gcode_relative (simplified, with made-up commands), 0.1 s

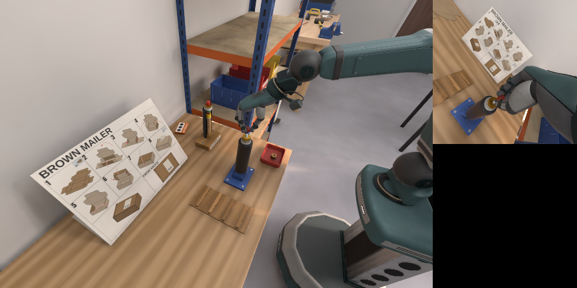R 598 101 1042, -2 2 -100, 99 13 -1, 7, tips 15 34 124, 24 55 126, 6 57 125. Base. Camera 526 598 1440, 24 -68 -70, -93 -36 3

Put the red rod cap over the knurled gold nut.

G91 G1 X0.4 Y0.1 Z-5.6 A0.0 B0.8 C-0.8 S0.0
